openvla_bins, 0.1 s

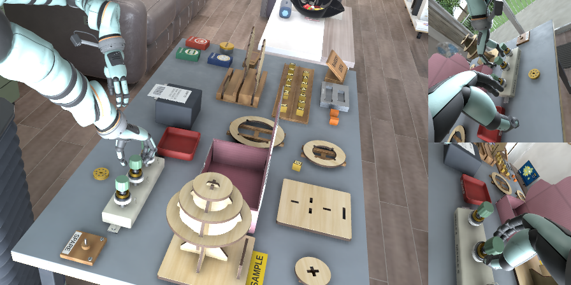R -180 40 996, -10 81 58, 87 -21 44, 34, tips 13 16 105, 20 62 106, 6 62 105. L -248 -115 1115, -10 81 58, -52 -54 66, 52, tips 13 -7 105, 20 -72 105, 5 -72 105. Camera 732, 10 -81 -58

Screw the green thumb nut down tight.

128 128 128 132 94 103 108 128 128 128 128 128 128 128 128 128 128 128 128 128 128 128 164 128 128 128 128 128 128 128 128 128
